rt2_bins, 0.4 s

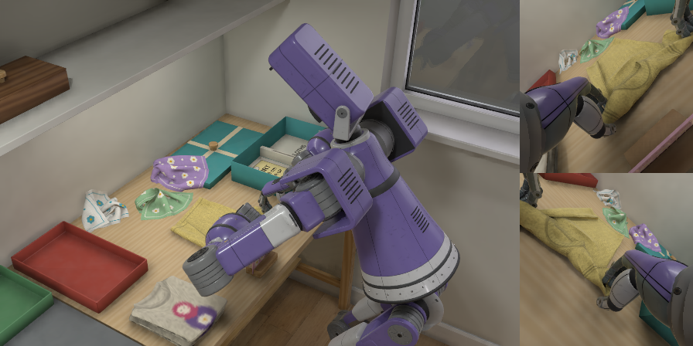R 380 -126 29, -4 -1 -100, 98 20 -4, 31, tips 15 24 124, 21 69 125, 4 70 126, -12 70 121. L 382 129 29, -4 1 -100, -98 21 4, 30, tips 15 -24 124, 21 -70 125, 4 -69 125, -12 -70 122. Base. Camera -459 1295 1281, 44 -70 -55, -85 -53 0

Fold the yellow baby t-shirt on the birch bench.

0 125 128 128 128 129 128 174 128 128 128 128 128 128 128 128 128 128 128 128 125 128 127 128 130 128 175 128 128 128 128 128 128 128 128 128 128 128 128 128 128 128
